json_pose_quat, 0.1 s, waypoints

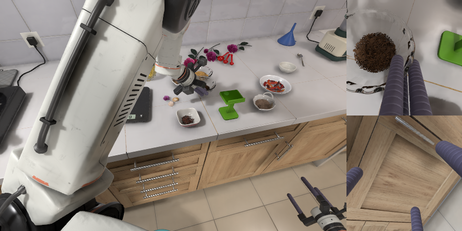R 645 -306 633, 80 53 -29, 50 -85 -18, 116. L 688 233 914, 54 -41 -74, -30 -91 28, 10. Camera 123 40 1410, 57 35 -75, 53 -85 0
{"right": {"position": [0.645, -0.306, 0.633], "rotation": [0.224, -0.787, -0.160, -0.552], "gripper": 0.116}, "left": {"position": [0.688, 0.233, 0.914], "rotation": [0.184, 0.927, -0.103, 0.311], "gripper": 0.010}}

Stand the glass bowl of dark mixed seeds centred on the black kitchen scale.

{"right": {"position": [0.645, -0.305, 0.634], "rotation": [0.223, -0.787, -0.161, -0.552]}, "left": {"position": [0.678, 0.243, 0.947], "rotation": [0.184, 0.926, -0.104, 0.313], "gripper": 0.000}}
